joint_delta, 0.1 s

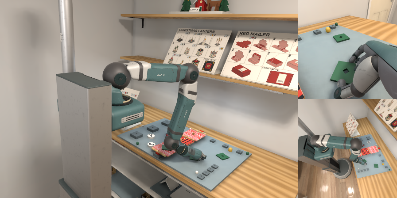R joints 23 83 112 -69 56, 506 -145 894, 60 29 -75, 44 -90 0, 31, tips 17 15 109, 16 78 108, 7 44 66. Torso joints 905. Base. Camera -484 -718 1582, 68 66 -30, 71 -70 5

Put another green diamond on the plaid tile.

R501549477412581496t499502500i500497499m500500500 B500500500
